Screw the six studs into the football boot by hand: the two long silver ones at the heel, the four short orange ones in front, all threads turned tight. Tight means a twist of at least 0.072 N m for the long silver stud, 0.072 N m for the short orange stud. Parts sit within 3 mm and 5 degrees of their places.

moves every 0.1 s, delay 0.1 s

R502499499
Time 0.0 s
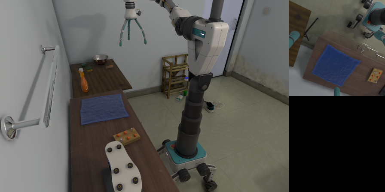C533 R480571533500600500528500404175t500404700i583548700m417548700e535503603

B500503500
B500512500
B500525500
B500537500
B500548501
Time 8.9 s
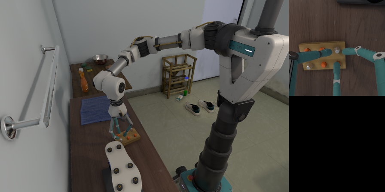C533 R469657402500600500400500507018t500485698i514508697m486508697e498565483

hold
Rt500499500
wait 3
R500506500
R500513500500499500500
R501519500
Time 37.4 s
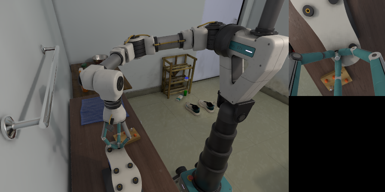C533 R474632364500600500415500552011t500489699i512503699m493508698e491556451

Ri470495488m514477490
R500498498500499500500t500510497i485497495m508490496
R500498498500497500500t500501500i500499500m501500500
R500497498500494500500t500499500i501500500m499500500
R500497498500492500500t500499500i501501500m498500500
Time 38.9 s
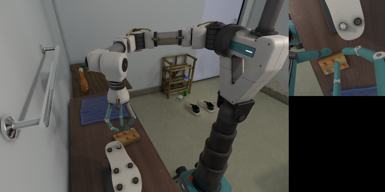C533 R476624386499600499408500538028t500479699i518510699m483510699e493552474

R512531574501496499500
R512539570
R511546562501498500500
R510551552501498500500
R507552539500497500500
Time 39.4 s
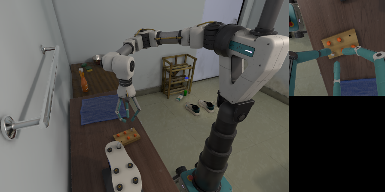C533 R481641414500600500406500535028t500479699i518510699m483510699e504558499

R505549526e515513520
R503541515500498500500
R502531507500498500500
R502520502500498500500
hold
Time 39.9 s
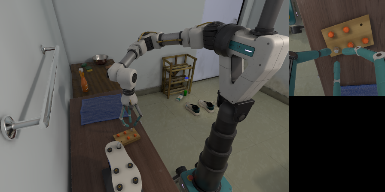C533 R482657421500600500405501531028t500479699i518510699m483510699e508563503

hold
R501500500
hold
hold
R501503500500501500500
R501508500501502500500
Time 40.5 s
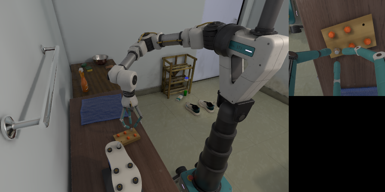C533 R482658421500600500405500531028t500479699i518510699m483510699e508563504

R501514500501503500500
R501517500
R502517499500502500500
R502515499t500503500i498500500m502498500
R501512499t500508500i493497500m504497500
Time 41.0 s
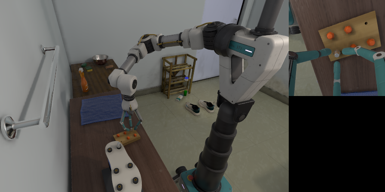C533 R482665422501600500406501534027t500480699i518510699m483510700e508566502

R501509500t500505500i492496500m504497500
Rt500505500i496498500m504498500
R502502499t500501500i500501500m501500500
R502501499t500505498i495497498m506497498
Rt500509497i489493496m512493496
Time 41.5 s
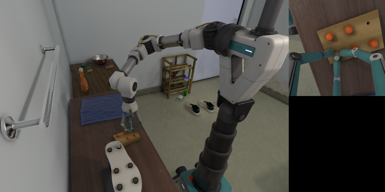C533 R482667422500600500406500534014t500487699i511507699m488507699e508567502

Rt500513495i484490493m517490493
Rm515491494
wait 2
R501499499
R501497499
R502492499
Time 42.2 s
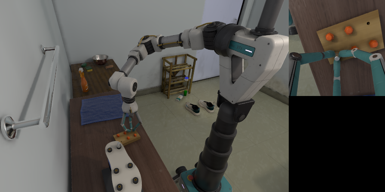C533 R482667422500600500406500534011t500488698i510506698m490506698e508567502

R502484499
R501474499
R500464497500499501500
R499455491500495500500
R497448483500489500500
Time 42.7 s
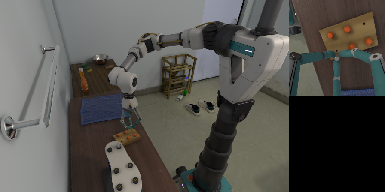C533 R481657421500600500406500533011t500488698i510506698m490506698e507563503

R494445471500483500500
R491445460500479500500
R488448449500473500500
R486453443500469500500
R485459438500466500500
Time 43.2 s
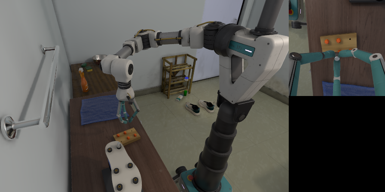C533 R477636405500600500400500503011t500488698i510506698m490506698e499556491

R484464436500465500500e478484442
R484469433500466500500e481485438
R483472432500466501500e484485434
R484478434500469501500
R485483438500472501500
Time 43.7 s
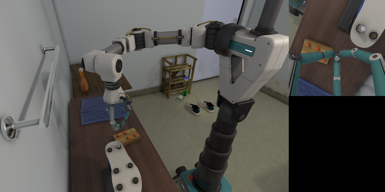C533 R470624379501600500410501456011t500488698i510506698m490506698e491550464

R488489446500476501500
R490494455499480501500
R493500467499484501500
R495503478499488501500
R498503488500492501500
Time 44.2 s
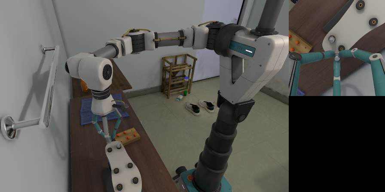C533 R465622361500600500425500433011t500488698i510506698m490506698e491549447

R500502495
hold
hold
hold
R501504499500499500500
R501510498500498500500
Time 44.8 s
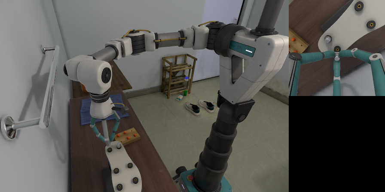C533 R465623360500600500428500431011t500488698i510506698m490506698e491549445

R501515498500496500500
R501516499500496500500
R501514499
R501512499
R501510499
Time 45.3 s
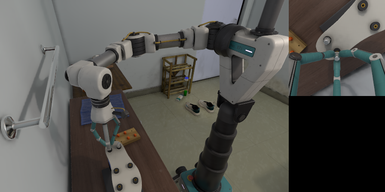C533 R464629360500600500431500428011t500488698i510506698m490506698e491552445

R501508499
R502506500
R502504500500502500500
R501502500500511500500
R501501500500524500500
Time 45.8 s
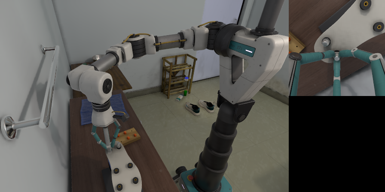C533 R465632360500600500430500428011t500488698i510506698m490506698e491554445

R501501499500543500500
R501501499500559500500
R501501499500569500500
R501501500500573500500
R501501500500575500500
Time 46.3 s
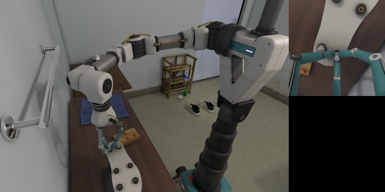C533 R465632360500600500401500488011t500488698i510506698m490506698e491555445

R501501500500576500500
R501501500500576500500
R501501500501576500500
R501501500501576500500
R501501499500576500500
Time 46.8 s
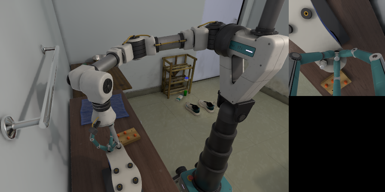C533 R465632360500600500439500579011t500488698i510506698m490506698e491556445

R501501500500576500500
R501501500500575500500
R501501500500575500500
R501501500500576500500
R501501500500576500500
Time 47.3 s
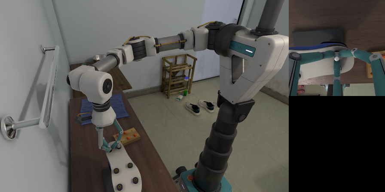C533 R465632360500600500538500593011t500488698i510506698m490506698e492557445

R501501500500576500500
R501501500501576499500t500510497i485491494m515491494
R501501500501576499500
R501501499501576500500
R501501500500576500500
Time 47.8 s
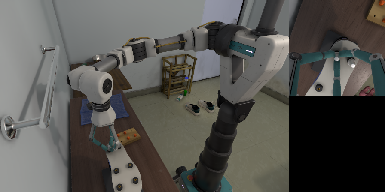C533 R465632360500600500599500514011t500488698i510506698m490506698e492559445

R501501500500575500500
R501501500500575500500
R501501500501576500500
R501501500501574500500
R501501500500564500500
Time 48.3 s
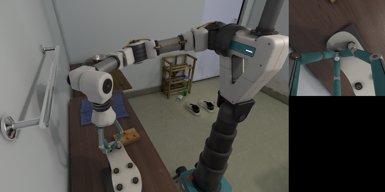C533 R465632360500600500562500421011t500488698i510506698m490506698e492561445

R501501500500551500500
R500500500500533500500
hold
hold
R501501500i484492494m513490494
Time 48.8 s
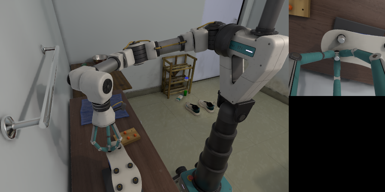C533 R464632360500600500511500401011t500488698i511506698m491506698e492562445

hold
hold
R501500500t500505498i492496497m507495497
R501499500500498500500t500501500i500499500m501500500
R501499500500496500500t500499500i501500500m500501500
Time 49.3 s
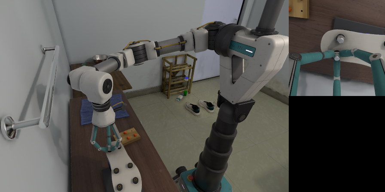C533 R465632360500600500510500401012t500488698i511506698m490506698e492562445

R501499500500493500500t500498500i501501500m499501500
R501498499501485500500t500498500i502501500m498501500
R501495499501475500500t500497500i502501500m498501500
R502493499500459500500i503501500m498501500
R502492499500445500500t500498500m498501500
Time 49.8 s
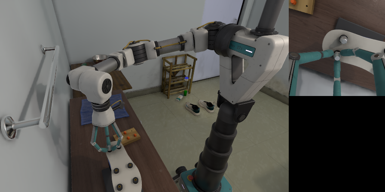C533 R464631360500600500535500406019t500484698i514508699m487508699e492561445

R502494500500435500500t500498500m497501500
R501496500500431500500t500498501i501501501m497501501
R501498499500429500500t500498501i501501501
R501498499499429500500
R501498499499428500500
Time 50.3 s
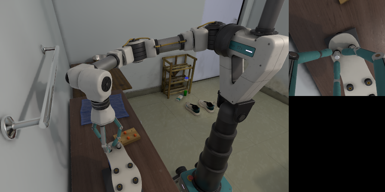C533 R464630360500600500596500473025t500481699i516510700m484510700e492559445

R502499499499428501500
R502499500500428501500
R502499500500429501500
R501499500500429500500
R501499499500429500500
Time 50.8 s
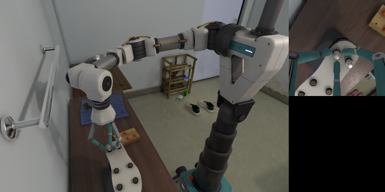C533 R465630360500600500575500566025t500481699i516510700m484510700e491557445

R501499499500428500500
R501499499500428500500
R501499499500428500500
R501499499500428500500
R502499499499428500500
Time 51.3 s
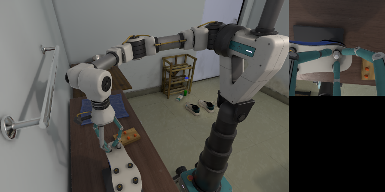C533 R464630360500600500485500599025t500481699i516510700m484510700e491555445

R502499500499429500500
R502499500499429500500
R501499500500429500500
R501499499500428501500
R501499499500428501500
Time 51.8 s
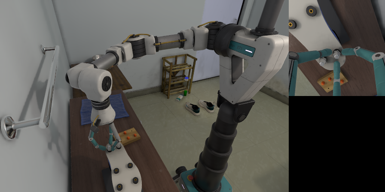C533 R464630360500600500409500541025t500481699i516510700m484510700e491554445

R502501499500428500500
R501503500500430500500t500503500i497498500m503498500
R501505499500439500500t500505500i495497500m505497500
R501505499500452500500t500505500
R502503500500470500500t500505500i496497500m504497500
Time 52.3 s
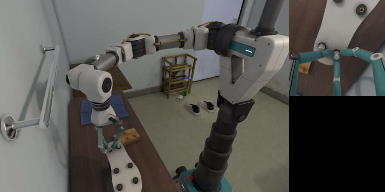C533 R464631360500600500411500454016t500485700i512507700m488507700e491554445

R502501500500487500500t500504499i494496498m506497498
R502500500500506500500t500511495i485491493m515492493
R501500500500522500500t500518492i476486488m523487488
R501500499500541500500t500518493m523486489
R501499499500556500500i476486488
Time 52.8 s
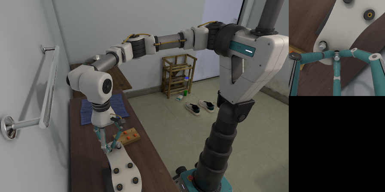C533 R464632360500600500408500461010t500488698i510506699m491506698e491554445

R501499499500566500500
R501499499500570500500
R501499499501572500500
R501499499501573500500
R501499499501573500500
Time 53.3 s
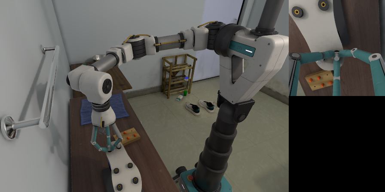C533 R464632360500600500415500553010t500488698i510506698m490505698e491555445

R501499500500573500500
R501499500500573500500
R501499500500573500500
R501499499500573500500
R501499499500573500500
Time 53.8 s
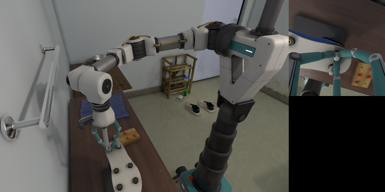C533 R465632360501600500500500600010t500488698i510506698m490506699e491556445

R501499499501572500500
R501499499501572500500
R501499499501573500500i477486489m524486489
R501499500500573500500
R501499500500573500500
